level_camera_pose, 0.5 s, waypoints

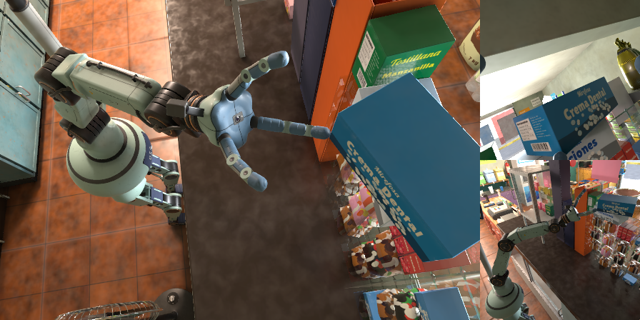R 23 388 197, 77 -49 -42, 13 75 -65, 142, tips 0 -83 146, 72 42 146, -72 42 146. Camera 2121, -9 93 36, 100 10 0
R506597299577451458513575435142t500500500i500500500m500500500

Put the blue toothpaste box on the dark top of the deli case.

R500599300576451457513575436142i501499500m500499501
